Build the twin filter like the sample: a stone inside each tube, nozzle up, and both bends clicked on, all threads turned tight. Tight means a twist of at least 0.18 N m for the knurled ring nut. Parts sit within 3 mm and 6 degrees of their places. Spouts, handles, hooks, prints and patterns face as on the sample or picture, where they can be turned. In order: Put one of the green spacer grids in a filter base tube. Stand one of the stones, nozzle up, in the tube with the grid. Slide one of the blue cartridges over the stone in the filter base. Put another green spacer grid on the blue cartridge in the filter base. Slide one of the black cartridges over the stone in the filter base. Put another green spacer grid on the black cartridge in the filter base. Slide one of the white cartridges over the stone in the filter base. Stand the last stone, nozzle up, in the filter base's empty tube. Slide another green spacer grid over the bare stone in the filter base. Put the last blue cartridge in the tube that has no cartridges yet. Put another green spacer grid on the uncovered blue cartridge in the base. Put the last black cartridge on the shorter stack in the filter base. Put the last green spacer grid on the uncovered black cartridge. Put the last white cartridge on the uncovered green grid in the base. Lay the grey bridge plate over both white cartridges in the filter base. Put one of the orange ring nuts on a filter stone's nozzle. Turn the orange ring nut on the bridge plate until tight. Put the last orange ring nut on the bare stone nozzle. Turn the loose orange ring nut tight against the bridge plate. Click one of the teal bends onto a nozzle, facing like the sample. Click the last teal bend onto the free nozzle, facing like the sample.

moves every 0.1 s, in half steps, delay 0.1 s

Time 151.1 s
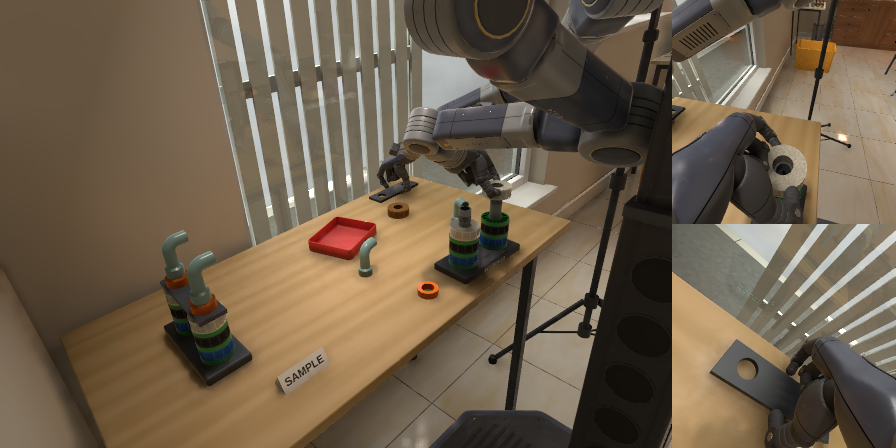C527 R532630551500600500434500575030t516516612i516577612m506545563r489542556l478542551e617547504 L577593458557580480468500405031t516484611i515421614m506455562r490457556l478458551e594545395

R499476497t500497502i500502502m500499502r500499502l500499501
R499468497t500496501i500504501m500499506r500499504l501498503
R501462498t500496500l501498506
R499460497t500496500i500504500m500500506r500499507l500499504e508482512
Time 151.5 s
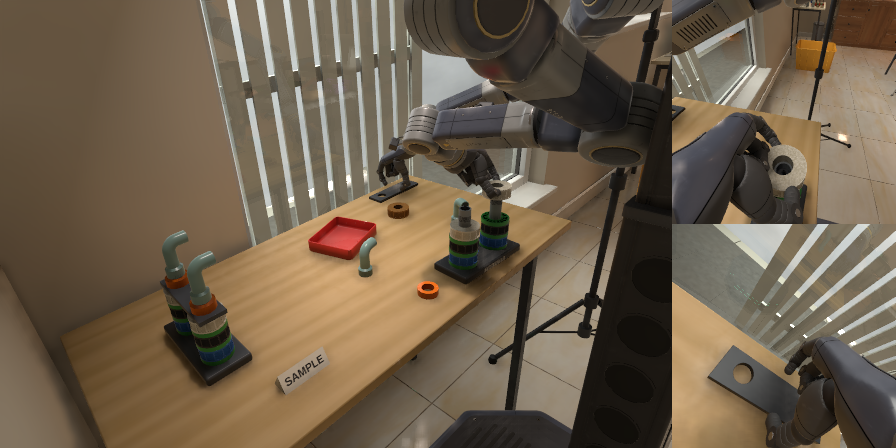C527 R532625551500600500434500575035t515513617i515581618m506544565r490541558l478541552e618545505 L577593458557580480468500405031t516484611i515421614m506455562r490457556l478458551e594545395

R499468497m500500506l500500502
R499478497i500502500r500499505l500500502
Rt500499500
Rm500500501
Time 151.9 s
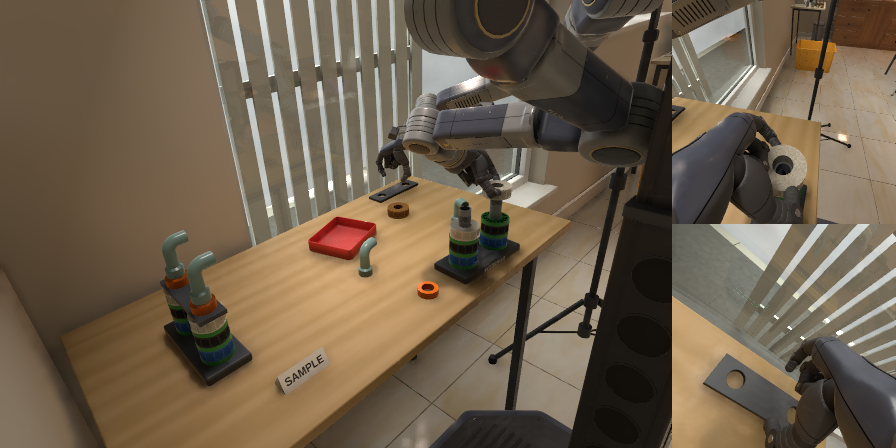C527 R532618551500600500434500575040t515509617i515585618m506544573r490540565l478540557e620543507 L577593458557580480468500405031t516484611i515421614m506455562r490457556l478458551e594545395

R499498497l501500501
Rm500500501l501500501
hold
Rl500500501
R501506498
R502520496500502500500l500499501
